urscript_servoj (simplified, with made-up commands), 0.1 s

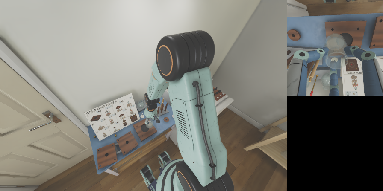R joints 11 21 129 6 20 -73, 334 -74 142, 0 0 -100, 54 84 0, 36, tips 0 -24 145, 24 17 146, -24 9 145. Torso joints 197. Base. Camera 44 167 811, 58 -37 -73, -54 -84 0
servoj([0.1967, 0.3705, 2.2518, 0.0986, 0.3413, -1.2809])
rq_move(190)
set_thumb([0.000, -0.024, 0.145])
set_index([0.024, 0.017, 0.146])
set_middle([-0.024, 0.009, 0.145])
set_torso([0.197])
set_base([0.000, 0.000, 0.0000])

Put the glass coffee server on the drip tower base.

servoj([0.1139, 0.3955, 2.2419, 0.0838, 0.3196, -1.2035])
rq_move(216)
set_thumb([0.000, 0.002, 0.131])
set_index([-0.011, -0.009, 0.120])
set_middle([0.015, -0.003, 0.121])
set_base([0.000, 0.000, -0.0001])
